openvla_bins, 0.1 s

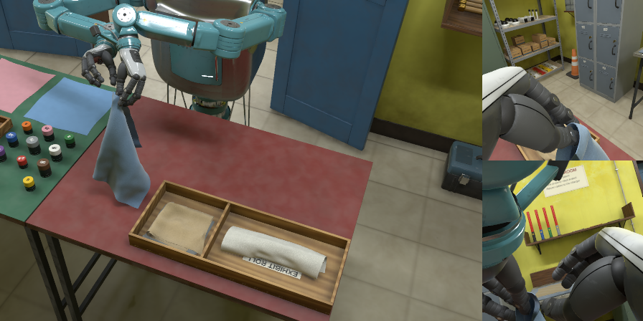R -363 -215 1459, 43 82 -37, -67 1 -74, 25, tips 15 27 124, 21 67 125, 4 67 125. L -314 -158 1432, -37 90 22, -75 -43 51, 0, tips 16 -37 126, 23 -50 126, 5 -50 126. Base. Camera 2025, 6 -71 -70

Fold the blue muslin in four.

128 128 128 128 128 128 65 128 128 128 128 128 128 128 128 128 128 128 128 128 128 128 1 128 128 128 128 128 128 128 128 128 128 128 128
